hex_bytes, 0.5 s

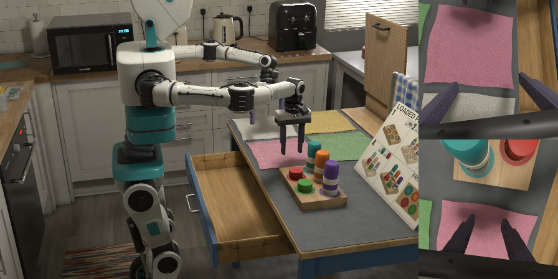R 295 850 1720, 0 100 0, -98 0 -18, 56. L 223 823 1939, -5 89 -46, -92 -22 -33, 128. Base. Camera 1776, -1 42 91, 100 3 0

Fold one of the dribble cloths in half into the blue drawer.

80080080080080080090691B6BF7A59A6614A8F000800800800
